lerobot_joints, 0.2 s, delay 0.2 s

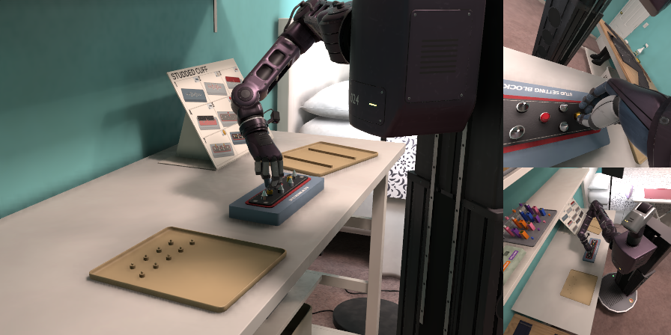R joints 69 108 -114 121 117 -53 -110, 162 -334 64, 0 0 -100, -16 99 0, 8, tips 12 29 105, 20 50 105, 5 49 105, -8 34 55, -18 33 50. Torso joints 693. Base. Camera 625 892 475, -31 -91 -27, -95 32 0
{"j1.pos": 68.7, "j2.pos": 108.0, "j3.pos": -113.6, "j4.pos": 121.4, "j5.pos": 117.2, "j6.pos": -53.5, "j7.pos": -110.2, "grip.pos": 10, "thumb_x.pos": 12.3, "thumb_y.pos": 28.7, "thumb_z.pos": 104.6, "index_x.pos": 20.0, "index_y.pos": 49.9, "index_z.pos": 105.2, "middle_x.pos": 5.4, "middle_y.pos": 49.3, "middle_z.pos": 105.2, "ring_x.pos": -8.1, "ring_y.pos": 33.7, "ring_z.pos": 55.4, "little_x.pos": -18.1, "little_y.pos": 32.7, "little_z.pos": 49.8, "t1.pos": 692.6, "forward.pos": 0.0, "left.pos": 0.0, "turn_left.pos": 0.0}

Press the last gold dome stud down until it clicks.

{"j1.pos": 68.7, "j2.pos": 108.0, "j3.pos": -113.6, "j4.pos": 121.4, "j5.pos": 117.2, "j6.pos": -53.5, "j7.pos": -110.2, "grip.pos": 0, "thumb_x.pos": 12.4, "thumb_y.pos": 36.8, "thumb_z.pos": 104.6, "index_x.pos": 20.0, "index_y.pos": 42.1, "index_z.pos": 105.3, "middle_x.pos": 5.4, "middle_y.pos": 42.5, "middle_z.pos": 105.3, "ring_x.pos": -8.2, "ring_y.pos": 34.4, "ring_z.pos": 54.6, "little_x.pos": -18.2, "little_y.pos": 32.9, "little_z.pos": 49.6, "t1.pos": 692.6, "forward.pos": -0.1, "left.pos": 0.0, "turn_left.pos": 0.0}
